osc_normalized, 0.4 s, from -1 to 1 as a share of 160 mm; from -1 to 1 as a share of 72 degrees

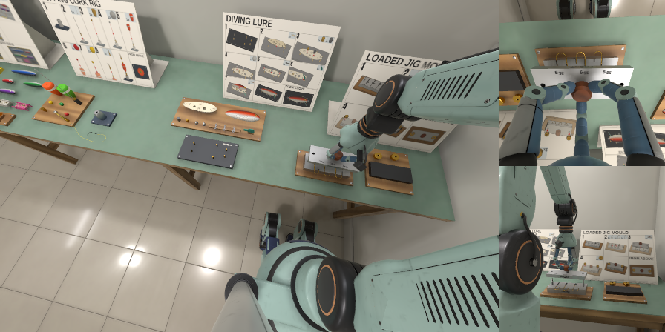R 327 -19 123, 0 0 -100, 53 85 0, 25, tips 0 -20 145, 17 10 145, -19 10 146. Base. Camera 36 221 624, 35 8 -93, 21 -98 0

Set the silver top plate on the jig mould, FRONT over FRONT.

[-0.003, -0.005, -0.023, 0.005, -0.001, 0.022, 0.86, 0.000, 0.000, 0.000, 0.000, 0.000, 0.000, 0.000, 0.000, 0.000, 0.000, 0.000, 0.000]
